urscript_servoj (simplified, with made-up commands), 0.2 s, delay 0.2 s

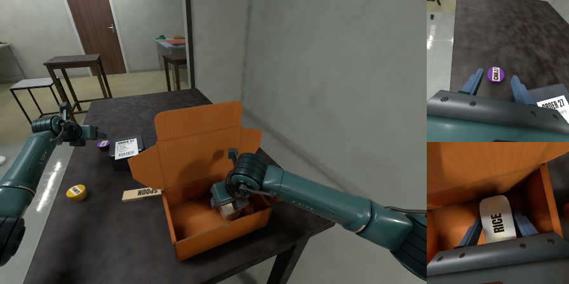R joints 65 16 -76 99 -132 82 46, 483 39 30, 37 22 -90, 52 -85 1, 69. L joints 44 42 -3 57 -139 55 -10, 658 580 87, 77 16 -62, 21 -98 0, 61. Torso joints 245. Base. Head 10 33. Camera 117 15 473, 82 14 -55, 17 -99 0
right: servoj([1.1261, 0.2743, -1.3234, 1.7257, -2.3058, 1.4348, 0.8040])
right: rq_move(94)
left: servoj([0.7736, 0.7336, -0.0544, 0.9960, -2.4343, 0.9523, -0.1679])
left: rq_move(114)
set_torso([0.245])
set_base([0.000, 0.000, 0.0000])
set_head([0.1701, 0.5813])

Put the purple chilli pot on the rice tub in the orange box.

left: servoj([0.8877, 0.6610, -0.1003, 0.7110, -2.4095, 0.7936, -0.3112])
